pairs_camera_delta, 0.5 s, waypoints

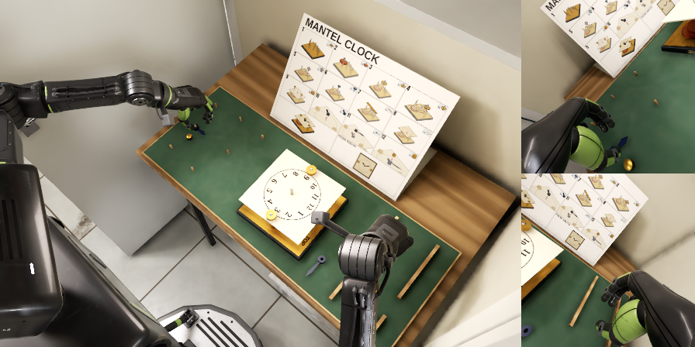R 238 151 901, 8 49 87, 67 -67 32, 29, tips 14 25 124, 24 68 125, 6 68 125, -10 40 66, -21 39 60. L -169 -140 1189, 8 49 87, -85 49 -20, 31, tips 15 -24 125, 23 -70 125, 6 -70 125, -10 -40 66, -22 -39 60. Base. Camera 1007, -8 -49 -87

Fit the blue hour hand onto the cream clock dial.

R: position x=+0 y=+0 z=+0 grip=-1 thumb thumb_x=+0 thumb_y=+0 thumb_z=+0 index index_x=+0 index_y=+0 index_z=+0 middle middle_x=+0 middle_y=+0 middle_z=+0 ring ring_x=+0 ring_y=+0 ring_z=+0 little little_x=+0 little_y=+0 little_z=+0 | L: position x=-21 y=-9 z=+13 rotation rx=+0.0 ry=-2.5 rz=-4.4 grip=-1 thumb thumb_x=+0 thumb_y=-1 thumb_z=+0 index index_x=+0 index_y=+0 index_z=+0 middle middle_x=+0 middle_y=-1 middle_z=-1 ring ring_x=+0 ring_y=+0 ring_z=+0 little little_x=+0 little_y=+0 little_z=+0
